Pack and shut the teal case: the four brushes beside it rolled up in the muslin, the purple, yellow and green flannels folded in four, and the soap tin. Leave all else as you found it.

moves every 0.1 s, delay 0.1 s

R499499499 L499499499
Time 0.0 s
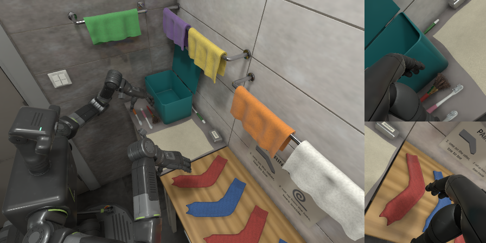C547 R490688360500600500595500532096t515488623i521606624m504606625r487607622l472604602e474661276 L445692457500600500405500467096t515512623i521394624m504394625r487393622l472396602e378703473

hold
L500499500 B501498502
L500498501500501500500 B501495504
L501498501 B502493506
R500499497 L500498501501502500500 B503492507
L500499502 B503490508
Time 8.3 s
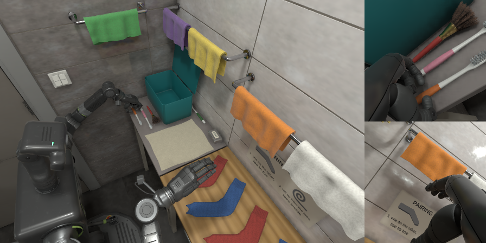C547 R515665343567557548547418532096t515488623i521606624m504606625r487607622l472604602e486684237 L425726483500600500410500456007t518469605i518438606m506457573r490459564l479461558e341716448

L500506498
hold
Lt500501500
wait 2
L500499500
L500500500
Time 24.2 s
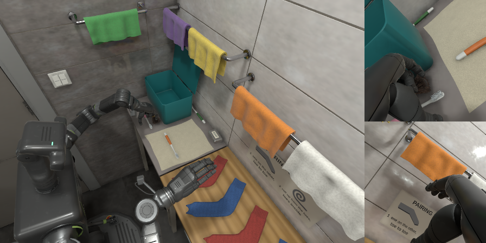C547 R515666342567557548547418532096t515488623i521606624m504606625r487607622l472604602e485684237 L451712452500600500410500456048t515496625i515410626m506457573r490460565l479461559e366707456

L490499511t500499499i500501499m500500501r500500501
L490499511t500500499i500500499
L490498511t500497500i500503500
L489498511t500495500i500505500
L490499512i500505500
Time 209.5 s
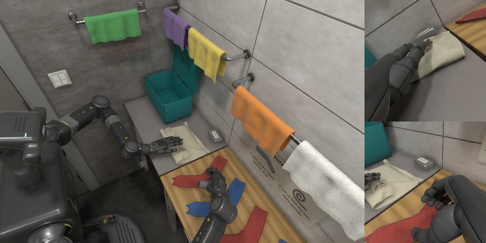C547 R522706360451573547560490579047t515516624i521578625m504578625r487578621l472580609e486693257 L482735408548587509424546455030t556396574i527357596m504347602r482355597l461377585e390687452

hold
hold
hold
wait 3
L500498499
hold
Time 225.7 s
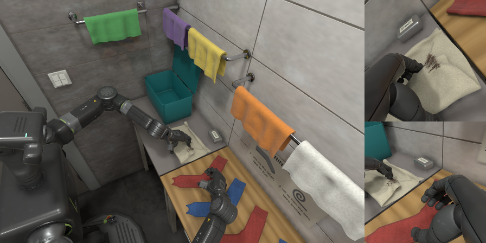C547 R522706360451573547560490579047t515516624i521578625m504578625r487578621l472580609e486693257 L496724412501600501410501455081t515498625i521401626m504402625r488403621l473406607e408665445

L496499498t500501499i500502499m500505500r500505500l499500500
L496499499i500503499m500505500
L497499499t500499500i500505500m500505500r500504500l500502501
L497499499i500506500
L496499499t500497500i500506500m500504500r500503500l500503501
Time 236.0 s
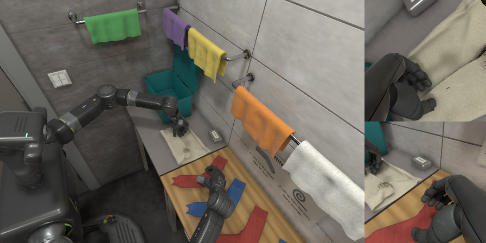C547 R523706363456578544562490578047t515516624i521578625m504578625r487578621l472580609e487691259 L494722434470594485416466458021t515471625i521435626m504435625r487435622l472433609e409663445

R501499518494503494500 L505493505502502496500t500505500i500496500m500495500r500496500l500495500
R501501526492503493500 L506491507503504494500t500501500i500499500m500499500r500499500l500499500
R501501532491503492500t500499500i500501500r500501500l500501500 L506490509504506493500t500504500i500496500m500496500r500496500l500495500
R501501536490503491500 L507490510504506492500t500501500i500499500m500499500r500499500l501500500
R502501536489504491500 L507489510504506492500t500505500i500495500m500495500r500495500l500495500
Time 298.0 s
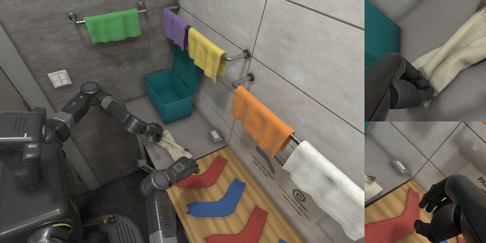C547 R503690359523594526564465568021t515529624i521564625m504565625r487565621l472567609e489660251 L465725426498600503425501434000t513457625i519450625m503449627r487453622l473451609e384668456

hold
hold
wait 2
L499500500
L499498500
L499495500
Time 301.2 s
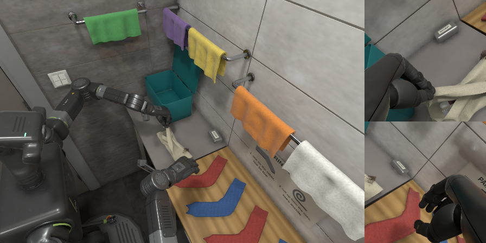C547 R503690359523594526564465568021t515529624i521564625m504565625r487565621l472567609e489660251 L478704434516599496409513462000t515457625i523452625m505448627r487453622l473451609e375663458

hold
hold
L502497502500502500500
L506495505499503501500
L511492509499504501500
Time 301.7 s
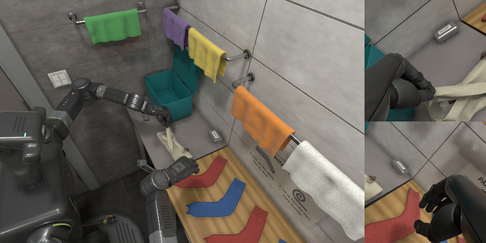C547 R503690359523594526564465568021t515529624i521564625m504565625r487565621l472567609e489660251 L479703435516599495408513463000t515457625i523452625m505448627r487453622l473451609e375663458

L514491511499504502500
L516492512500504502500
L517495512501503502500
L517498512501503502500
L517500512501503503500
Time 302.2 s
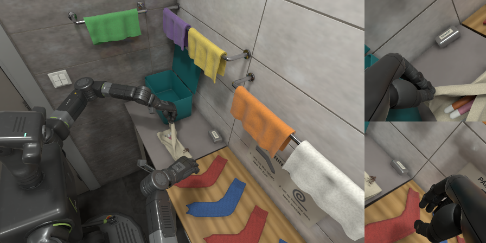C547 R503690359523594526564465568021t515529624i521564625m504565625r487565621l472567609e489660251 L487700441512599494405510469000t515457625i523452625m505448627r487453622l473451609e382662457

L514500510501502502500
L511500506501501501500
L505499503
L501499501501500500500
L499498500
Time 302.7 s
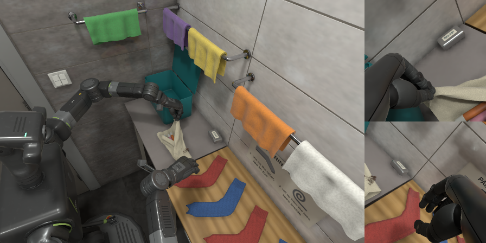C547 R503690359523594526564465568021t515529624i521564625m504565625r487565621l472567609e489660251 L493701445509599494404507472000t515457625i523452625m505448627r487453622l473451609e387662455

hold
hold
hold
R497501506501501500500i500501500l500501500
R494504514503502500500t500498500i500503500m500502500r500502500l500503500
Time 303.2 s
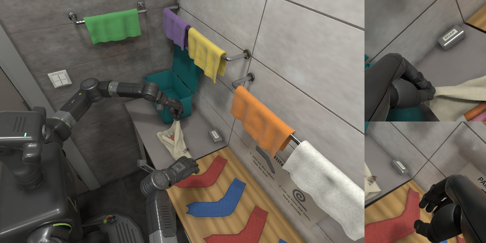C547 R503690359523594526565465568021t515529624i521564625m504565625r487565621l472567609e489660252 L492701445509599495404507472000t515457625i523452625m505448627r487453622l473451609e387662455

R490507525505502499500
R488509532506502499500t500497500i500503500m500503500r500503500l500503500
R487510535507503499500
R487511535507503499500t500497500i500503500m500503500r500503500l500503500
R487511535507503499500t500497500m500503500r500503500
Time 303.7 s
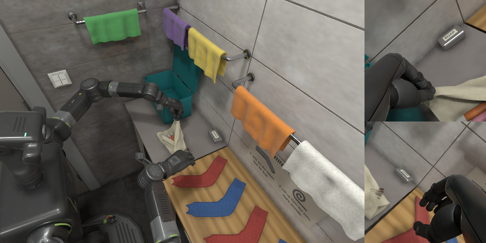C547 R498694374526591533567459562028t515526624i521568625m504568625r487569621l472571609e493666268 L492701445509599495404507472000t515457625i523452625m505448627r487453622l473451609e387662455

R488510535507503499500t500497500i500503500m500503500r500503500l500503500
R487510535507503499500t500497500m500503500r500503500
R488511534507503499500t500497500i500503500m500503500r500503500l500503500
R488512532508503499500t500497500e496511535
R489512530507504499500t500497500i500503500m500503500r500503500l500503500e496484536
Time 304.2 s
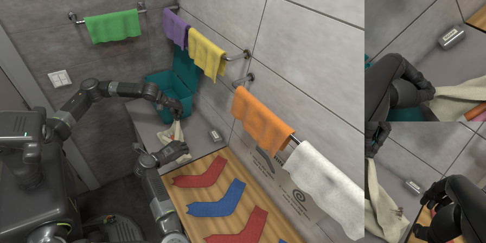C547 R492700392529586542569451553036t515521624i521573625m504573625r487574622l472575609e492673287 L492701445509599495404507472000t515457625i523452625m505448627r487453622l473451609e387662455

R489511530507504499500t500497500e493455542
R490510529507504498500t500497500i500503500m500503500r500503500l501503500e487446546 Le500496500
R491511528507504498500e482456546
R491511528507503499500t500497500i500503500m500502500r500502500l500503500e479471545
R493511526506503500500e479483540
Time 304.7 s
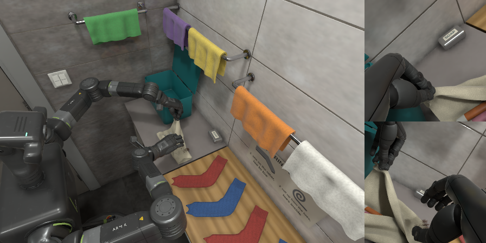C547 R488706408534580550571443542044t515517624i521576625m504577625r487577621l473579609e486653309 L492701445509599495404507472000t515457625i523452625m505448627r487453622l473451609e387661455

R495510523505503500500r500501500e481492534
R500508519e486500525
R504508515e492507516
R507507512e495507510
R507506511e495505509
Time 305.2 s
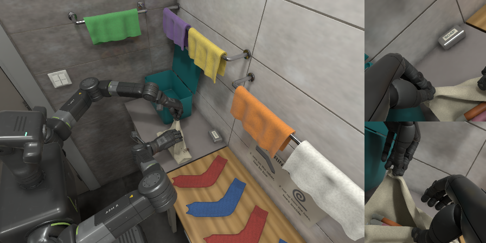C547 R488711419536577553572441536047t514516624i521578625m504578625r487578621l472580609e480653320 L492701445509599495404507472000t515457625i523452625m505448627r487453622l473451609e387661455

R506504509
R504503506
R502501502
R501500500
R500499499
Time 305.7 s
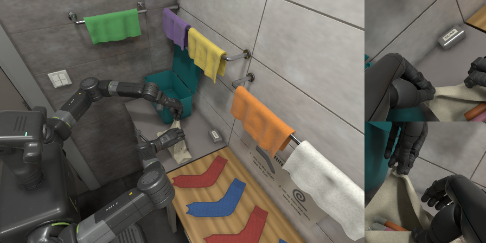C547 R490714423536577553572441537047t514516624i521578625m504578625r487578621l472580609e478654323 L492701445509599495404507472000t515457625i523452625m505448627r487453622l473451609e387661455

hold
hold
hold
hold
hold
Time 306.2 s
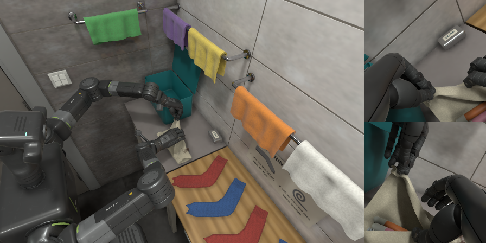C547 R490714423536577553572441537047t514516624i521578625m504578625r487578621l472580609e478655323 L492701445509599495404507472000t515457625i523452625m505448627r487453622l473451609e387661455

hold
hold
hold
R501498501m500501500r500501500
R503498504t501498500i500502500m500502500r500502500l500502500
R504498508501500500500m500502500r500502500
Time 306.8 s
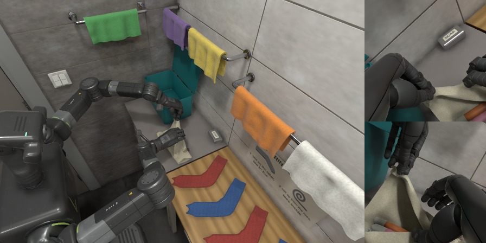C547 R491714424536577553572441536048t515515624i521578625m504579625r487579621l472581609e478655323 L492701445509599495404507472000t515457625i523452625m505448627r487453622l473451609e387661455

R505498510t500497500i500503500m500503500r500503500l500503500
R507498510m500502500
R508498509
R510498507
R511498505
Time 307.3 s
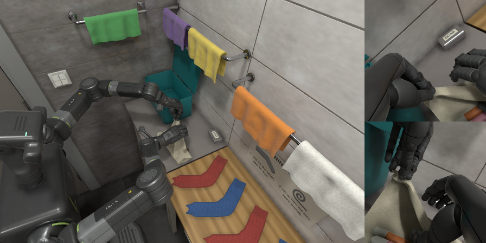C547 R495714430536576554572441536054t515513624i521581625m504581625r487582621l472584609e477657325 L492701445509599495404507472000t515457625i523452625m505448627r487453622l473451609e387661455

R512498505
R512498504t500502500i500499500r500498500l500498500
R510497500t500501500m500499500r500499500l500499500
R507496495t500503500i500497500m500497500r500497500l500498500
R504493491t500504500i500498500m500499500r500495500l500495500
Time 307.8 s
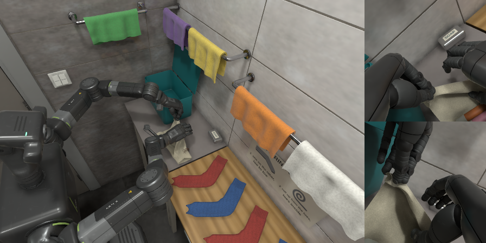C547 R500713431536576554572441536051t515514624i521580625m504580625r487580621l472582609e477657325 L492701445509599495404507472000t515457625i523452625m505448627r487453622l473451609e387661455

R502492488t501509500i500496500m500498500r500495500
R501492486t500500501i500500501m500500501r500498500l500497500
R501492485t500505500i500497500m500497500r500496500l500496500
R501493486499499500500t499500500i500498500m500498500r500499500l501499500
R501493486497499500500t500503500r500497500l501497500
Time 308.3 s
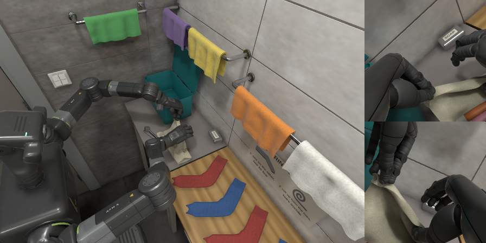C547 R501710425535576554572441537042t515520624i521576625m504577625r487574622l472576609e480653320 L492701445509599495404507472000t515457625i523452625m505448627r487453622l473451609e387661455

R501493486496499501500t500508499i500495500m500497500r500497500l500497500
R501493486496499501500t500503500m500495500l500497500
R501493486496499501500i500496500m500495500
R501493486496499501500t500501500i500499500m500499500r500497500l500497500
R501494486496499501500t500508498i500496499m500499499r500496500l500496500
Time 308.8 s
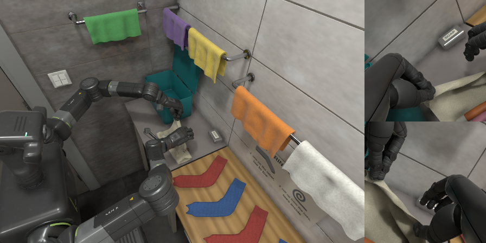C547 R502707418533580549572445542033t515524624i521571625m504572625r487571621l472572609e482647314 L492701445509599495404507472000t515457625i523452625m505448627r487453622l473451609e387661455

R502494486496500501500t500504500i500495500m500495500r500496500l500496500
R502495486496500502500m500495500
R503495486496499502500i500497500m500496500r500498500l500498500
R501497488497499502500t500501500i500499500m500499500r500496500l500496500
R501497490498500501500t501508498i500496499m500498499r500499500l500499500
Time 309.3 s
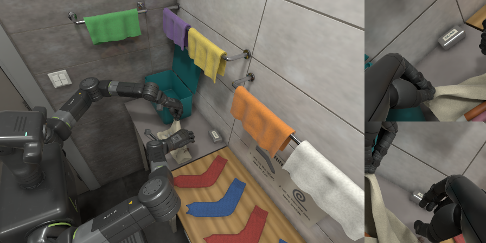C547 R503705412531584544573449546024t515528624i521566625m504567625r487565621l472567609e483643309 L492701445509599495404507472000t515457625i523452625m505448627r487453622l473451609e387661455

R500498494t500501500i500500501m500500501
R500498497499500500500t500506499i500497500m500498500
Rt499496501i500501500
hold
R500499499i500502500
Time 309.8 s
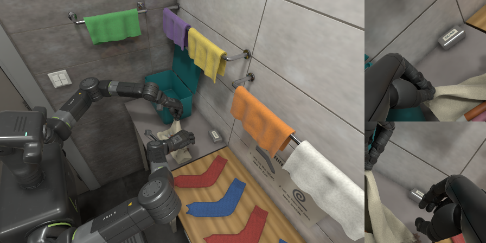C547 R503705410530585543573451547020t515530624i521564625m504565625r487566621l472567609e483642308 L492701445509599495404507472000t515457625i523452625m505448627r487453622l473451609e387661455

hold
R498499499t500498500i500502500m500501500r500502500l500502500
R495500501501501499500
R491500503503502497500t500496500i500504500m500504500r500504500l500504500
R487502505503503496500
R485502505503504496500t501495500i500505500m500505500r500505500l500505500
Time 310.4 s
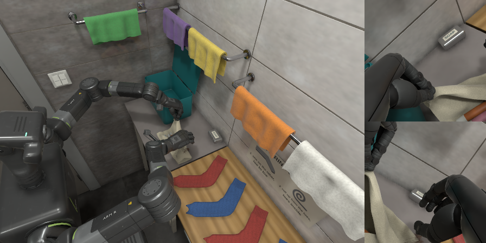C547 R501705412533583544573448544027t514526624i521568625m504568625r487569622l472570609e482643311 L492701445509599495404507472000t515457625i523452625m505448627r487453622l473451609e387661455

R484502506504504496500r500503500
R485502506504504496500t500495500i500505500m500505500r500505500l500505500
R485503507503503495500t500496500e495515516
R487503509503504495500t500495500i500504500m500505500r500505500l500505500e496524517
R489505512502505495500t500496500i500503500e495530519
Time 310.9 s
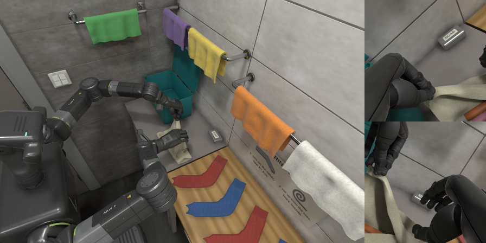C547 R494707416542578546571440537040t515520624i521574625m504574625r487575622l472577609e480650319 L492701445509599495404507472000t515457625i523452625m505448627r487453622l473451609e387661455

R491507515502506495500t500495500i500504500m500504500r500504500l500504500e492532521
R492507517502506494500t500496500i500504500m500504500r500503500l500503500e487528524
R493507517502506494500t500495500i500505500m500504500r500504500l500504500e483520525
R495506516501505495500m500503500r500503500e482513524
R499505513501504497500
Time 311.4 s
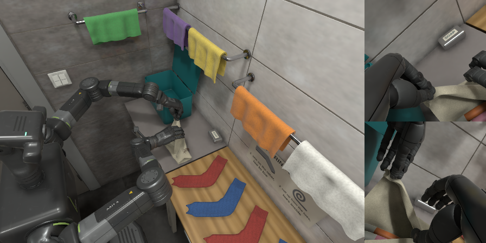C547 R490711424554572543569433528053t515513624i521581625m504581625r487581622l472583610e474661330 L492701445509599495404507472000t515457625i523452625m505448627r487453622l473451609e387661455

R505502510
R510501507
R511501506
R511500505
R512499505
